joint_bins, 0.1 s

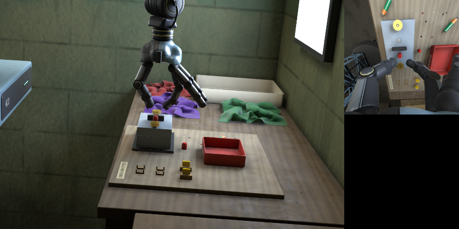R joints -32 26 3 121 -3 32 47, 514 313 945, 1 0 -100, 99 -16 1, 24, tips 0 -25 176, 30 124 157, 0 22 178, -30 124 157. Torso joints 517. Camera 444 -1261 1326, 7 96 -26, 100 -5 7

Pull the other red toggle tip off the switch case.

129 129 129 129 127 126 125 39 128 128 128 128 128 128 128 128 128 128 128 128 128
